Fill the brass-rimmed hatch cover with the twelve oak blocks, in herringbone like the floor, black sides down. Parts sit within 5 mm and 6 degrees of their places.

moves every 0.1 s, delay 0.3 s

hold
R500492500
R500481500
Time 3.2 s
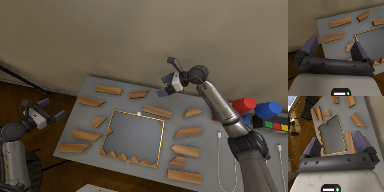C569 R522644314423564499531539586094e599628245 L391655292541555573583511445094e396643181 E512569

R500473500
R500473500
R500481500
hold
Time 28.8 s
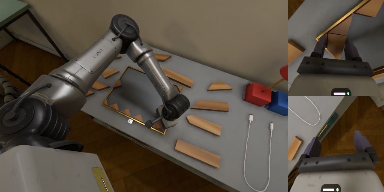C564 R610625188543588521542500409094e574587098 L522656287476597491467500594060e482579347 E556563

L494471504500496501500
L482463511500488501500
L469465518499479502500
L458478524498472502500
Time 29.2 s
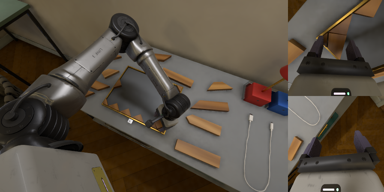C564 R610625188543588521542500409094e574587098 L522653287477597491467500594066e482578348 E556563

L452493527498469503500e426494514
L450499527498467503500
L452500527498467502500
L452500528497467502500
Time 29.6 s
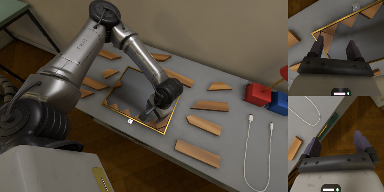C564 R610625188543588521542501409094e574587098 L511640294478596484443501582066e463571354 E556563

L451500528497467502500
L452500528497467502500
L453500529497467501500
L453500529497467501500
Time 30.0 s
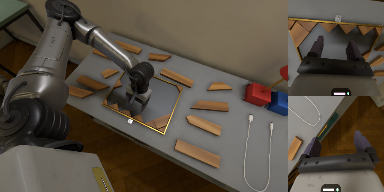C564 R610625188543588521542501409094e574587098 L490640306486595472412501547066e428571354 E556563

L453500529498467500500e429503451
L453500529498468500500e437502449
L454500529497468499500e445502447
L453500530497467499500e455501448
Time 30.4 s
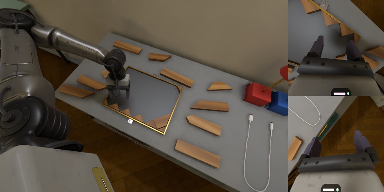C564 R610625188543588521542501409094e574587098 L470640317500593464400500501066e393571341 E556563

L453500531498467499500e463502450
L453500531498467499500e469503452
L454500531498467498500e475503456
L454503531498467498500e481503462
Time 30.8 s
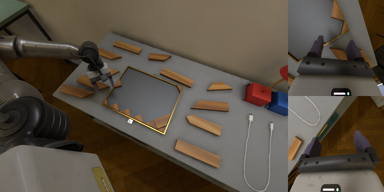C564 R610625188543588521542501409094e574587098 L451639330519592464411501455066e370572319 E556563

L459509528499471499500e487505471
L472521520499479499500
L487528511500488499500
L497522504
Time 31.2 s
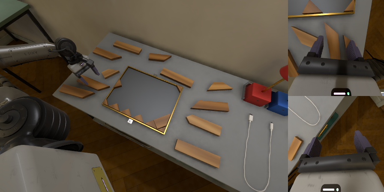C564 R610625188543588521542501409094e574587098 L431640342536590474441500419066e359573300 E556563

L500512501
hold
hold
L501500499
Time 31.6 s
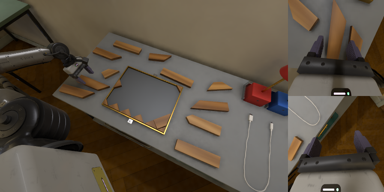C564 R610625188543588521542500409094e574587098 L424649348542589482460500408066e357576297 E556563

hold
hold
hold
L502507499
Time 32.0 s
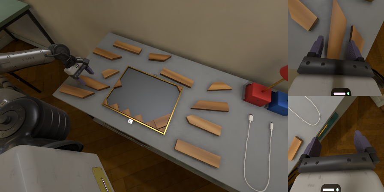C564 R610625188543588521542500409094e574587098 L424650348542589482459500409066e358576298 E556563

L505514497
L507517496
L507516496e503507505
L504512497
